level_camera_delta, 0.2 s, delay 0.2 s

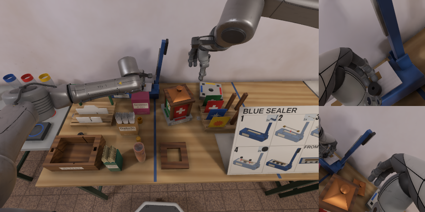R 136 331 445, 0 100 0, -15 0 99, 64, tips 12 11 134, 26 91 135, 7 91 136, -11 43 71. L -102 568 608, 1 100 -1, -5 -1 -100, 29, tips 15 -29 134, 26 -73 135, 6 -74 135, -11 -43 68. Base. Head 2 50. Camera 654, 0 77 64, 100 0 0

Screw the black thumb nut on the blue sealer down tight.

R501500500500500500501t500499500i500500500m500500500r500500499 L501500501500421502495t500497501i500503501m501504501r500500504 B500500500
